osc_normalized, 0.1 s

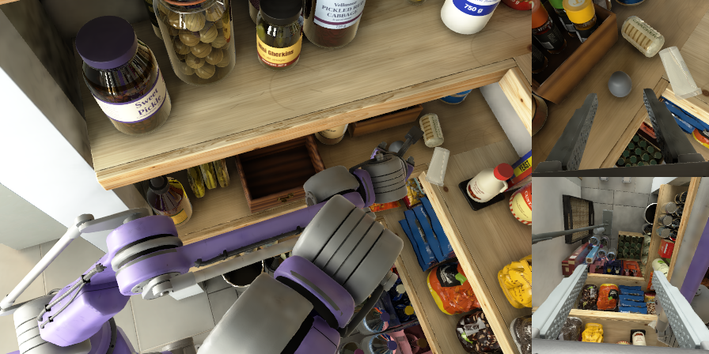R 406 77 357, 0 0 -100, 0 100 0, 80. L 724 335 71, 51 44 -74, 64 -76 0, 56. Camera 316 17 952, 12 37 -92, 95 -30 0

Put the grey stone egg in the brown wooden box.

[0.000, 0.000, 0.000, 0.000, 0.000, 0.000, -1.00, 0.000, 0.000, 0.000, 0.000, 0.000, 0.000, -0.40]
